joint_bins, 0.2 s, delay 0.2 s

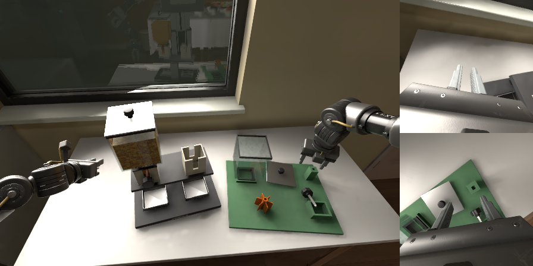R joints 86 31 -116 61 -60 -1 -37, 654 -393 132, 16 -13 -98, -34 -94 7, 64. L joints 5 57 -17 112 -26 -41 -105, 553 440 171, 79 0 -62, 0 -100 0, 20. Torso joints 787. Base. Camera 132 8 757, 72 7 -69, 9 -100 0

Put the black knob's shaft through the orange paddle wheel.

126 124 121 116 122 151 103 147 128 128 128 128 128 128 128 47 128 128 128 128
